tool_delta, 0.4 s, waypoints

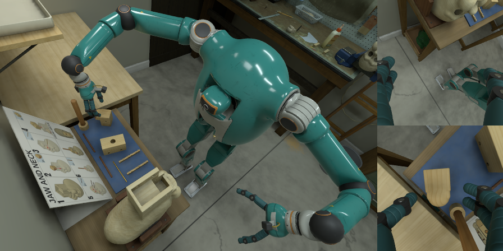R -272 765 592, 22 98 1, -2 2 -100, 68, tips 0 -43 145, 12 42 146, -12 42 146. L 312 654 129, -55 80 24, -8 -33 94, 126, tips 0 75 145, 12 -74 147, -12 -74 147. Base. Camera 1620, 16 80 57, 98 -20 0

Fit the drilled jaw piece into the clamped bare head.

R483496523500500501501t500500500i500500500m500500500 L500500500500500500500 B500500500
